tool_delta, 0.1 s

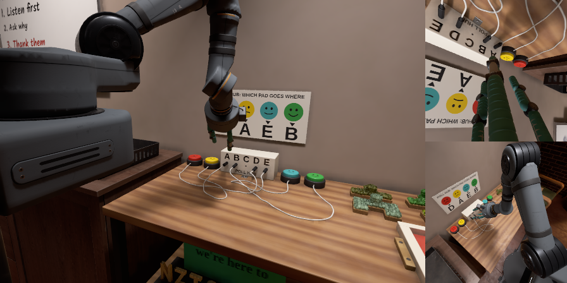R 46 198 841, 10 66 75, -53 67 -52, 58. Base. Camera 356, 0 24 97, 100 -2 0

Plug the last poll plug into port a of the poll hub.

done
